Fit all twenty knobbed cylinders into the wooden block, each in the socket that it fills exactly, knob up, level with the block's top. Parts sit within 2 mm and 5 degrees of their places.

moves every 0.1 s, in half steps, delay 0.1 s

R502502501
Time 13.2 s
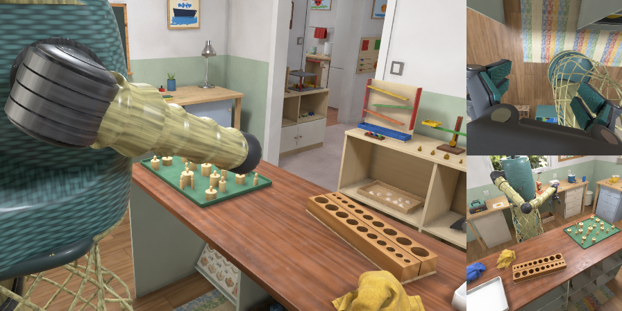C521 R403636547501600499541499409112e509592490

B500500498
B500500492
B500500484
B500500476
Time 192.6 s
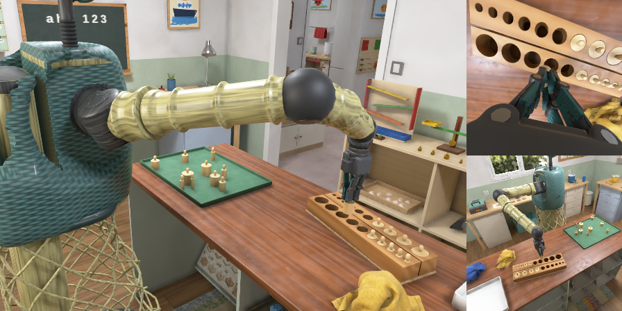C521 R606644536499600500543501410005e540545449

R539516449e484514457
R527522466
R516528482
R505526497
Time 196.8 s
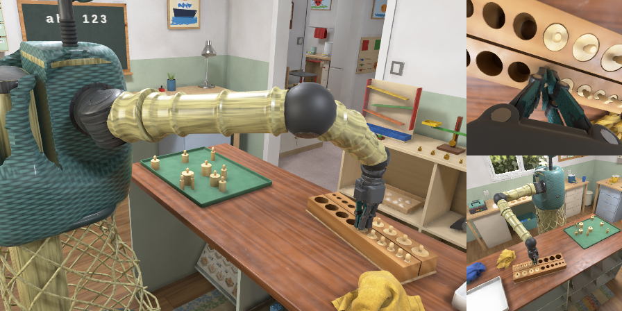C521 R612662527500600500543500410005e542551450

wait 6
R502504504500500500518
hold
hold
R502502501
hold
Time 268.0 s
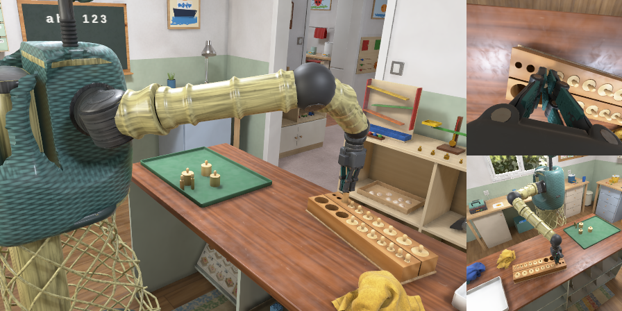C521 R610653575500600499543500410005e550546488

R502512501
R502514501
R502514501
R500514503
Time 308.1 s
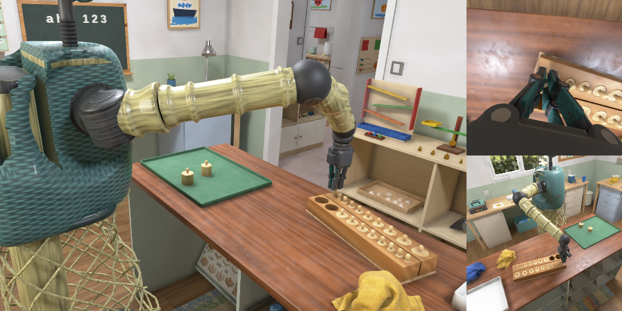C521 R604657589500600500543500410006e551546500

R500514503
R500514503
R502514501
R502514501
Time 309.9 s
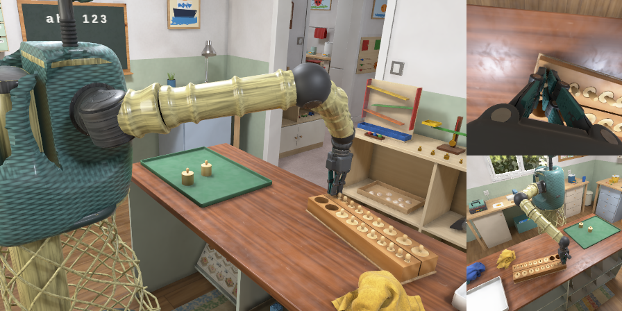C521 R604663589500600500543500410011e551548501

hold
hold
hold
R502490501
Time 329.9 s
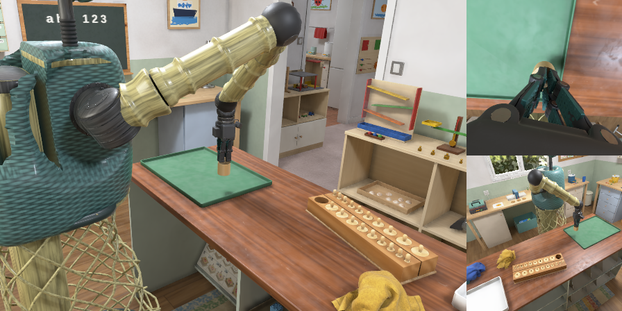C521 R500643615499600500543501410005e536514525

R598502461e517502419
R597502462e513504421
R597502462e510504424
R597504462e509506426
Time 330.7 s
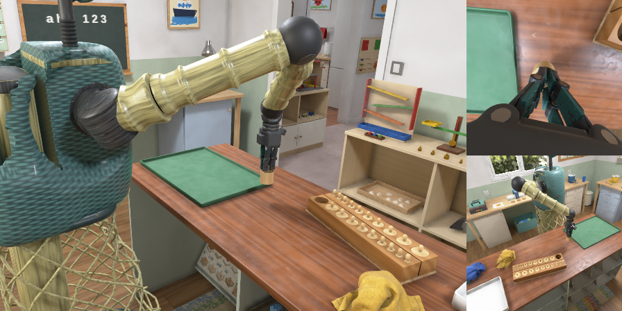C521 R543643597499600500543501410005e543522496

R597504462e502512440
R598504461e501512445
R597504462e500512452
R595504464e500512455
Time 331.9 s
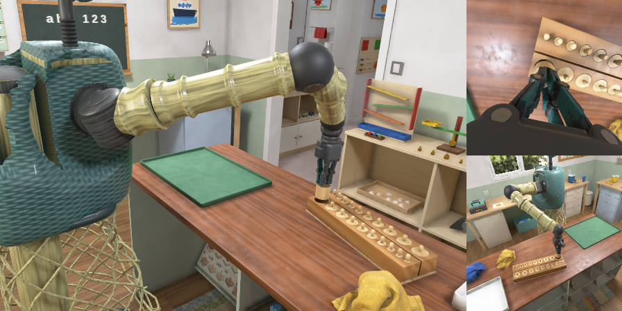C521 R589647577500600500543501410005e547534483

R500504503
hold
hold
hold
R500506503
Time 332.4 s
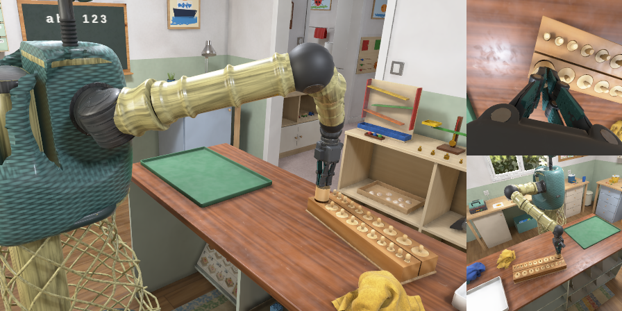C521 R589648577500600500543500410005e547534483

R502508501
R503510503
R503510503
R500510503
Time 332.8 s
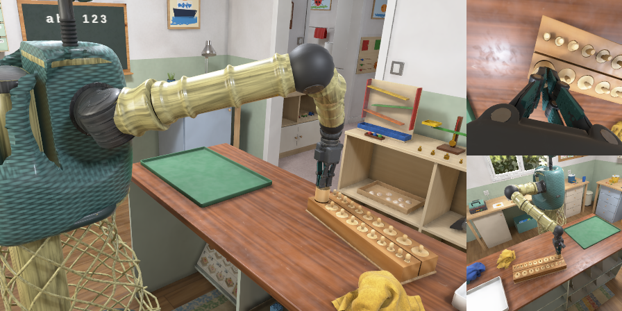C521 R589649577500600500543500410005e547535484

R500510503
R502510501
R502510501
R502514501
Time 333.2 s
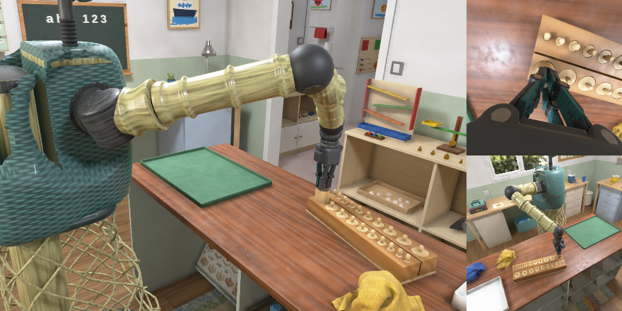C521 R589651577500600500543500410005e547535484

R502514501
R502512501
R500512503
R500514503
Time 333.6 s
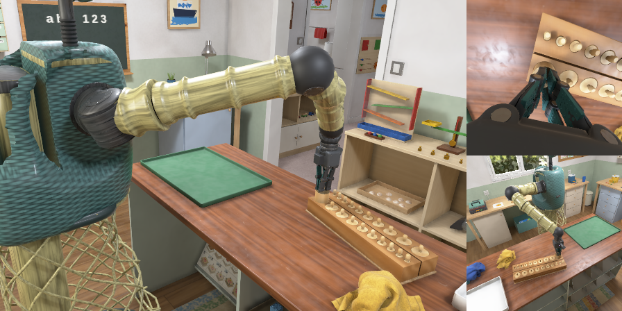C521 R589654577500600500543500410005e548536485

R502514501
R502512501
R502512501
R502514501
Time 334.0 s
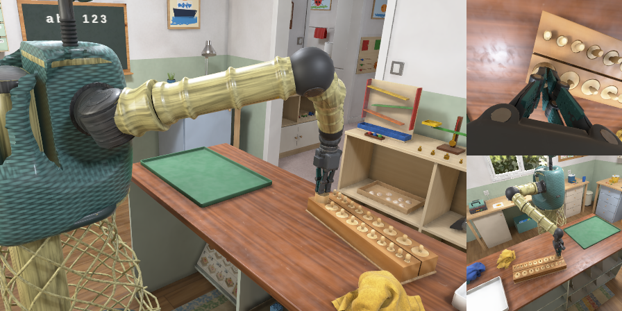C521 R589656577500600501543500410005e548537486

R502514501
R500514503
R500512503
R502512501
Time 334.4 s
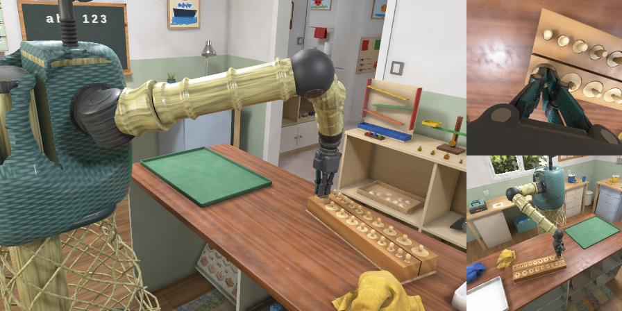C521 R589658577500600500543500410005e548538486

R503512503
R503514503
R500514503
R500512503
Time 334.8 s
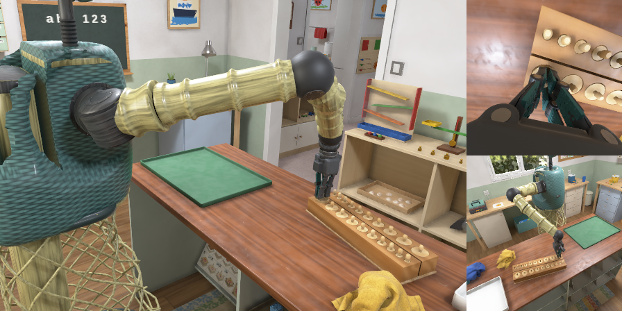C521 R589660577500600500543500410005e549539487

R500512503
R502512501
R502512501
hold
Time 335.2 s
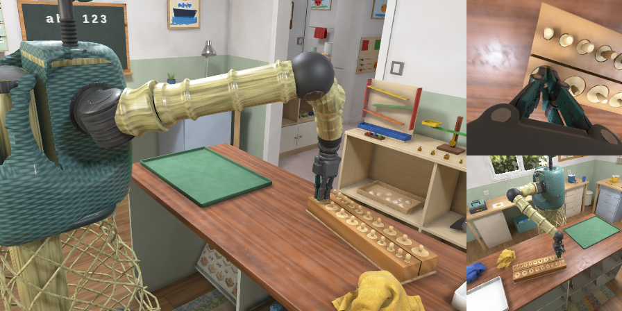C521 R589663577500600500543500410005e549540488

hold
R503506503499500502540
R503506503499500502540
R500506503500500500540
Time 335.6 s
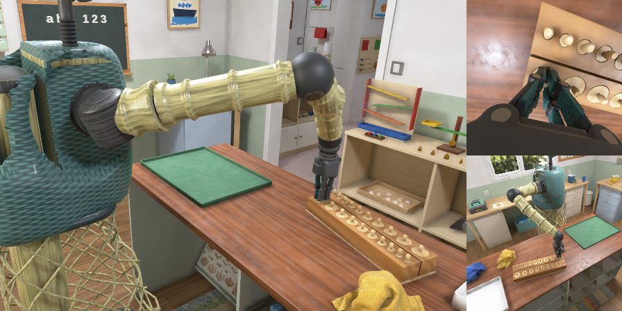C521 R589663577500600500543500410027e549540488

R500502503500500500529
hold
hold
hold
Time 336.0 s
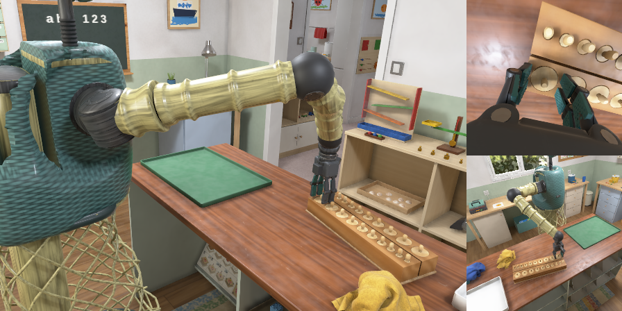C521 R589663577500600500543500410056e549540488

hold
R502490501
R502472501
R499446502e486464464
R497426500e482456457
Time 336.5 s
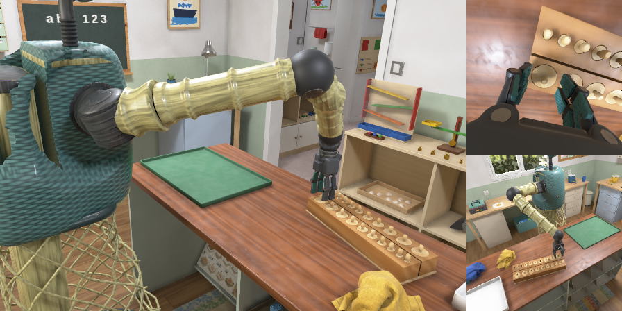C521 R589656577500600500543500410056e548537486

R488414492e477448448
R476412482e473446437
R463420470e468448424
R449434461e465454416
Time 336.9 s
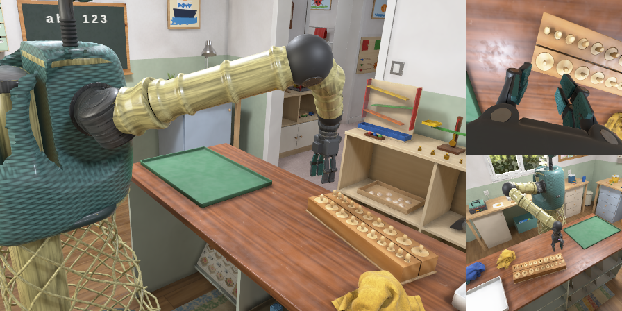C521 R585639574500600501543500410056e545529479

R440454456e466466414
R439472455e468476419
R445488460e471486427
R454496468e476494439
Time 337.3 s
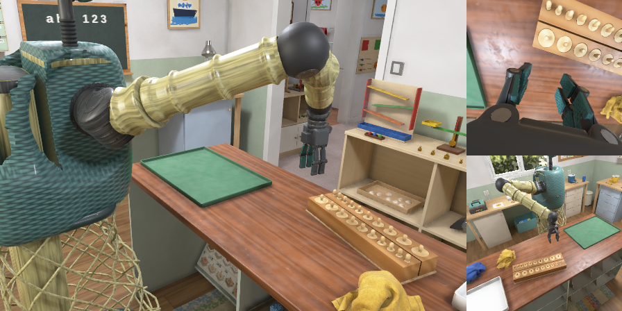C521 R572629564500600501543501410056e539523464

R469502478e481496452
R482502487e486498467
R491504495e490498475
R498504499497500500500e492498482
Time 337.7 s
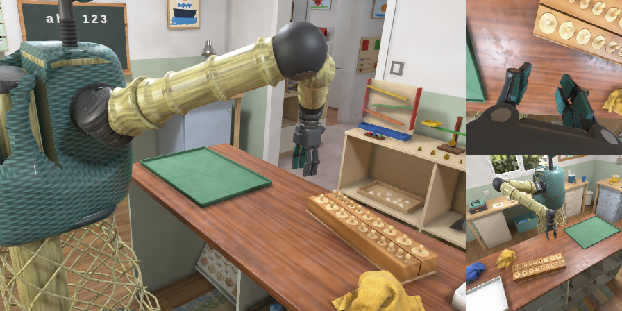C521 R565628559500600501543501410056e536522456

hold
hold
hold
hold
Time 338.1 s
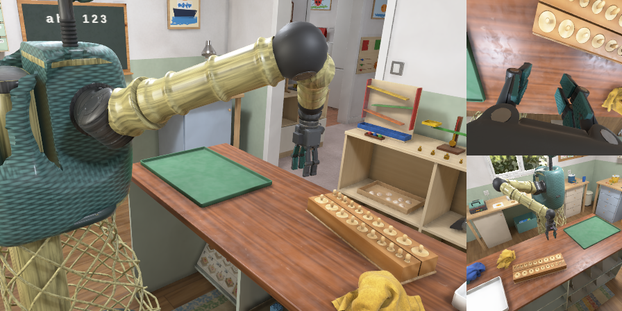C521 R565628559500600499543500410056e536522456

hold
hold
hold
hold
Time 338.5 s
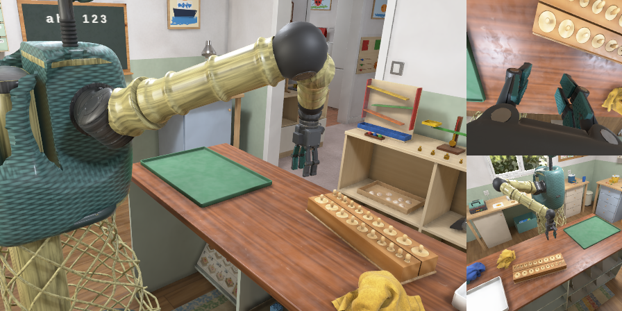C521 R565628559500600499543500410056e536522456

hold
hold
hold
hold
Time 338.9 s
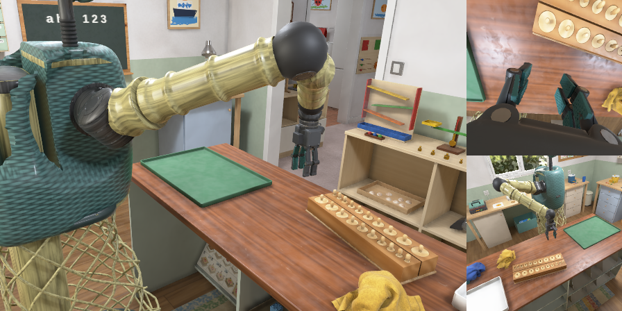C521 R565628559500600499543500410056e536522456

done
